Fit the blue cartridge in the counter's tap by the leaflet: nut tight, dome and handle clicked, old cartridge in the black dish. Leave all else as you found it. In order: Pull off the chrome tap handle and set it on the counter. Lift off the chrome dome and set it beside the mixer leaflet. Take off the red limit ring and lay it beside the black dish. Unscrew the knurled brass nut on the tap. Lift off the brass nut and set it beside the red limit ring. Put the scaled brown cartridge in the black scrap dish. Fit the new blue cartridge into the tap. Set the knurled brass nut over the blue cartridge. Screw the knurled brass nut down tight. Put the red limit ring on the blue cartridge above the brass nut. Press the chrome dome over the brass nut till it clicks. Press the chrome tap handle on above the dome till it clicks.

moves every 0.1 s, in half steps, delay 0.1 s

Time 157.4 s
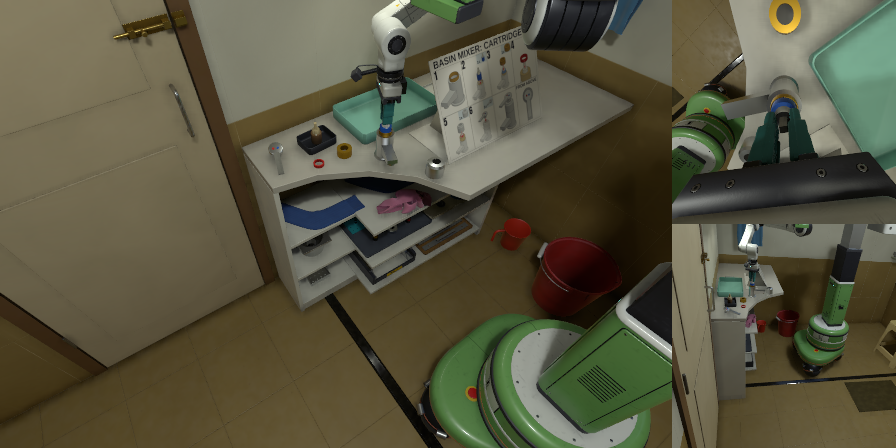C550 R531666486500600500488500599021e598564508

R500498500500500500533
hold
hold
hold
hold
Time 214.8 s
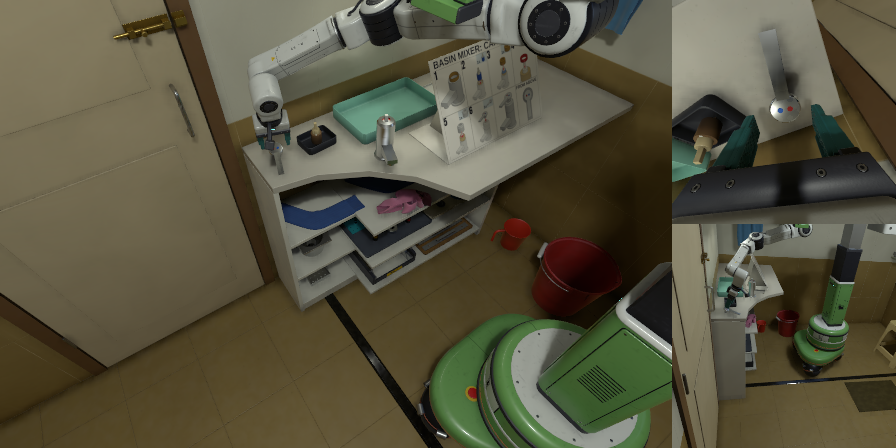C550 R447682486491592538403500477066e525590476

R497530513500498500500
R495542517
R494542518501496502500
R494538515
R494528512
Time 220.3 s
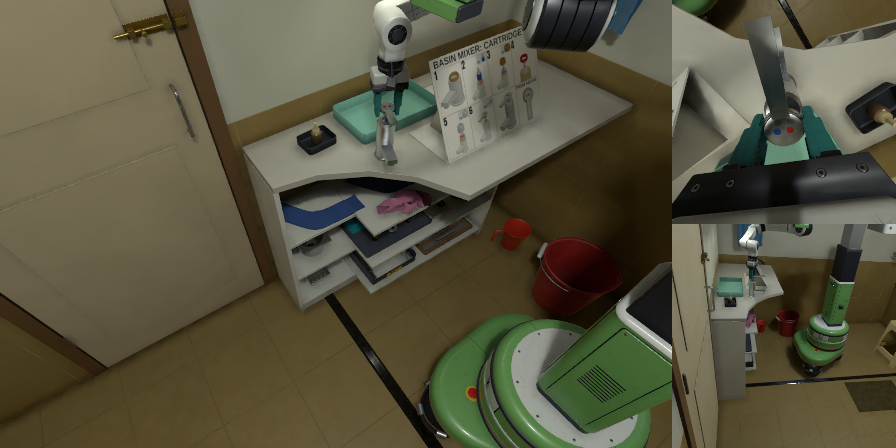C550 R531660486500600501401500488044e606575507

R500510497
R500510497
R500510497
R500510497
R500510497
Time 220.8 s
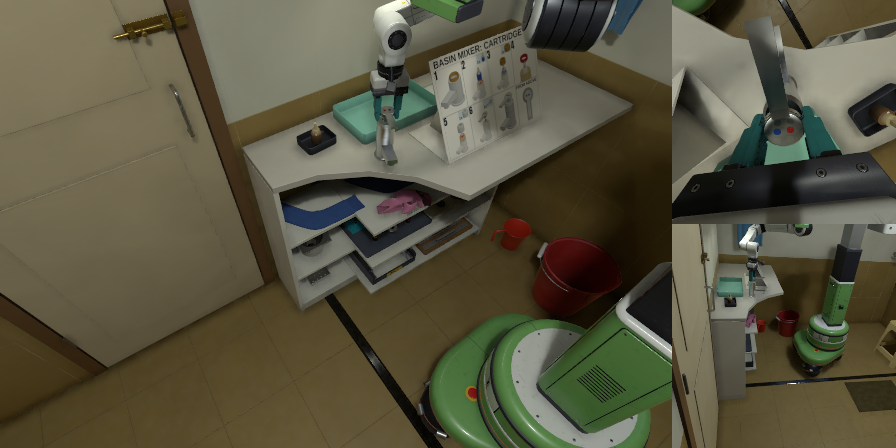C550 R531663486500600501401500488044e606577507

R500512497
R500518497
R500522497
R500526497
R500530497
R499500498
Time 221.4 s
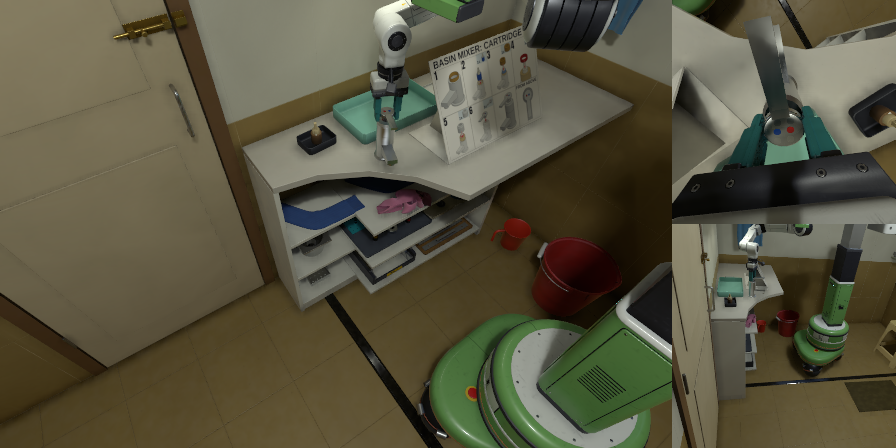C550 R531663487500600501401500489044e606577507

hold
hold
hold
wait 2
R499498496
hold
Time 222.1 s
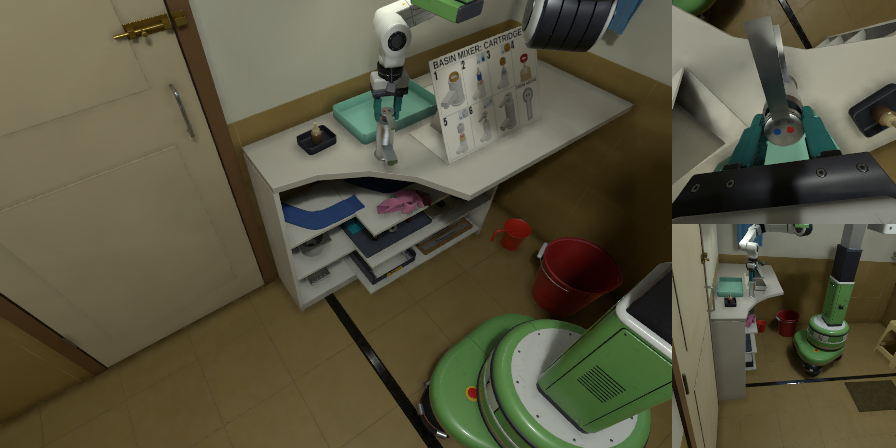C550 R531663487500600501401500489044e606577506

hold
R500498500
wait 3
R500500500500500500540
R500500500500500500540
R500500500500500500540
R500500500500500500540
R500500500500500500540
R500498500500500500540
hold
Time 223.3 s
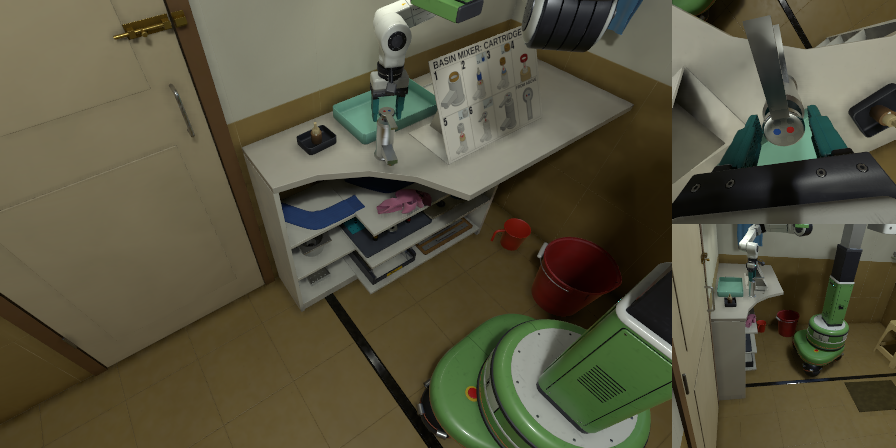C550 R531663487500600501401500489062e606577506

hold
R502500499
hold
R500490497
R500466497
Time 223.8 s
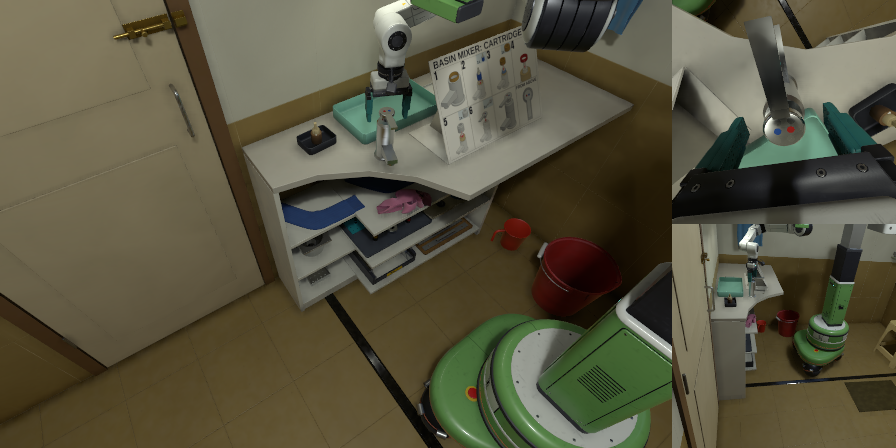C550 R531663487500600501401500489093e606577506

R500440497499500498500
R499422498
R499412498
R502410499
R503414487
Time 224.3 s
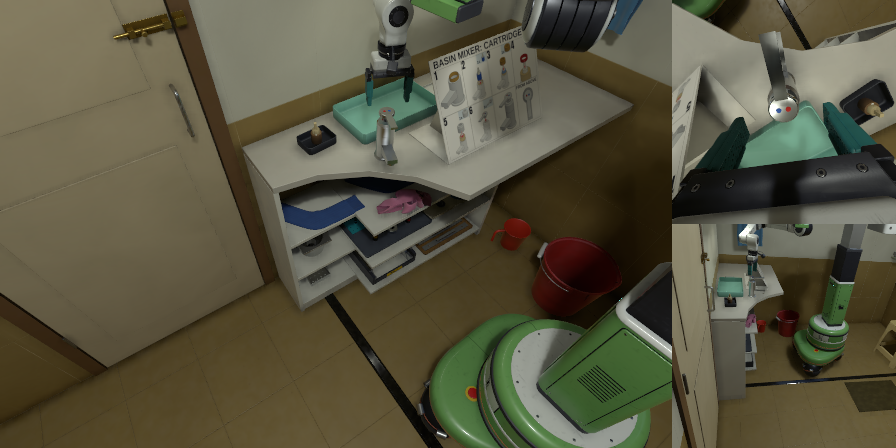C550 R531647486500600500401500489093e608566507

R504424463
R506440447
R507462445
R506480459
R502492477
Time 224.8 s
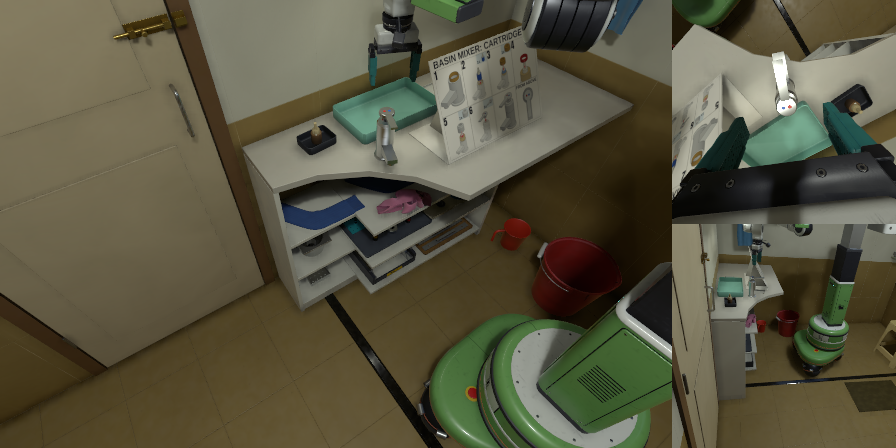C550 R532629477500600500401500489093e607555506

hold
hold
hold
hold
hold
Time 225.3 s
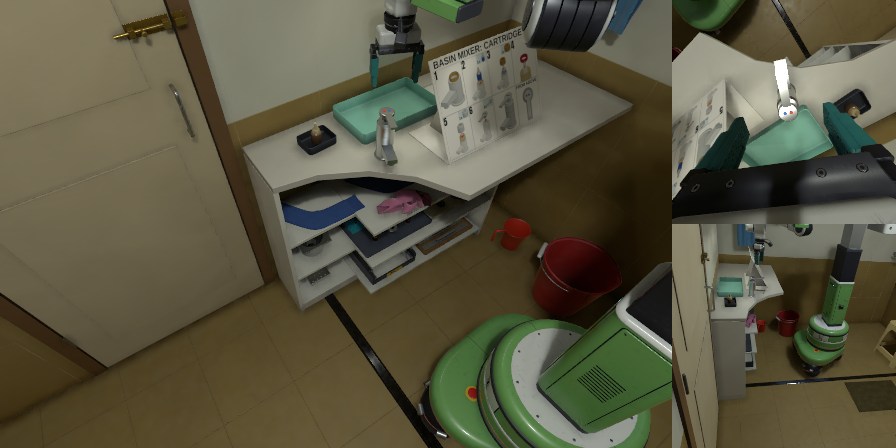C550 R532628474500600500401500489093e607554506

hold
hold
hold
hold
hold
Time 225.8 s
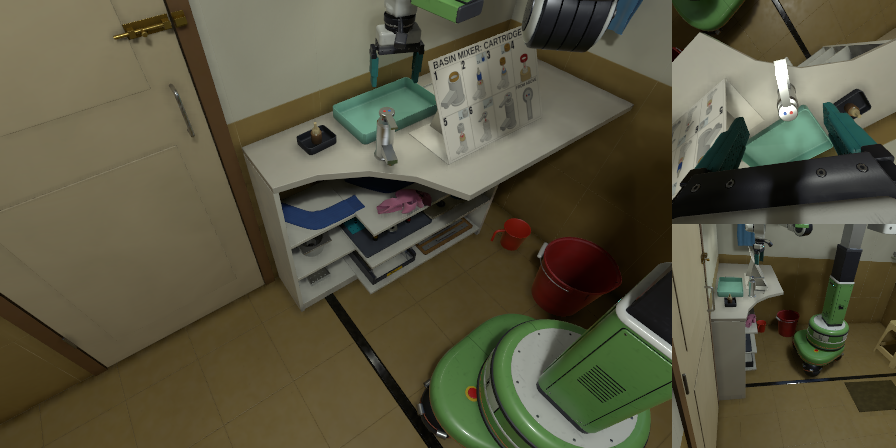C550 R532628474500600500401500489093e607554506

done
